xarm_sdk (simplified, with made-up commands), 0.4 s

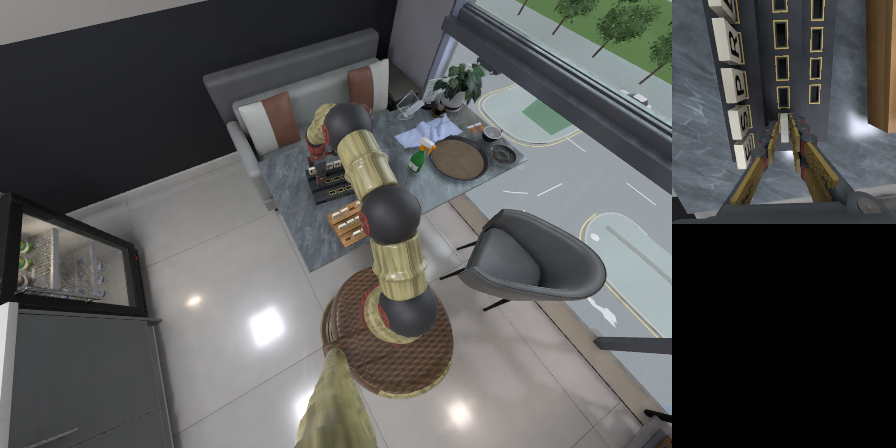R 727 29 85, 0 -1 -100, -100 -3 1, 19. Base. Camera 40 173 1017, 41 -14 -90, -31 -95 0
arm.set_servo_cartesian([726.5, 28.9, 85.5, 179.7, -0.4, -88.1])
arm.set_gripper_position(123)
base.move(0.0, 0.0, 0.0)

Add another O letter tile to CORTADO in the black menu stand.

arm.set_servo_cartesian([710.7, 22.6, 118.4, 179.7, -0.4, -87.9])
